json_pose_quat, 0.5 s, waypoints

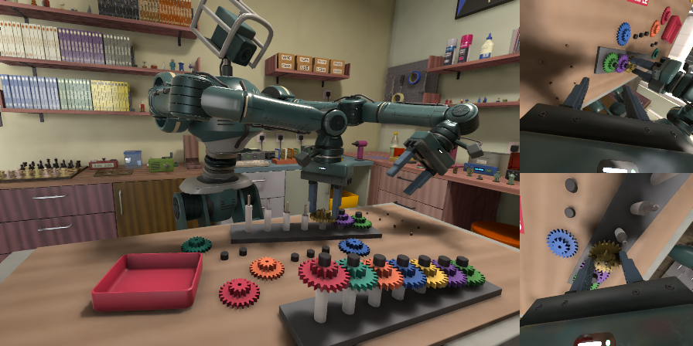R 495 2 69, 0 1 -100, -96 -27 0, 46. L 585 181 136, -33 -59 -74, -38 -64 67, 60. Base. Camera 864 -470 278, -78 59 -20, 60 80 2
{"right": {"position": [0.495, 0.002, 0.069], "rotation": [0.004, -0.796, 0.606, 0.002], "gripper": 0.046}, "left": {"position": [0.585, 0.181, 0.136], "rotation": [0.349, 0.901, -0.244, -0.087], "gripper": 0.060}, "base": [0.000, 0.000, 0.000]}

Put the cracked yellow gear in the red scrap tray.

{"right": {"position": [0.495, 0.002, 0.068], "rotation": [0.004, -0.795, 0.606, 0.002], "gripper": 0.000}}
